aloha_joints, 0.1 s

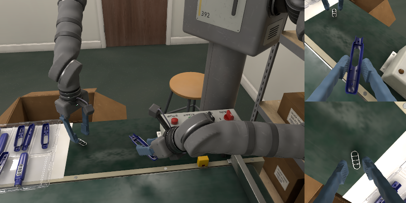R joints 94 22 -129 78 -94 65 -70, 590 -166 40, -1 0 -100, 98 21 -1, 30. L joints 43 42 -56 99 -107 74 -76, 496 73 92, -2 -72 -70, -100 4 0, 24. Camera 866 485 657, -56 -59 -58, -73 69 1
[0.748, 0.741, -0.983, 1.722, -1.873, 1.289, -1.322, 0.20, 1.647, 0.388, -2.245, 1.355, -1.632, 1.135, -1.228, 0.24]

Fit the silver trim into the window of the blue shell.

[0.748, 0.741, -0.983, 1.723, -1.873, 1.289, -1.322, 0.18, 1.602, 0.374, -2.245, 1.316, -1.640, 1.107, -1.225, 0.24]
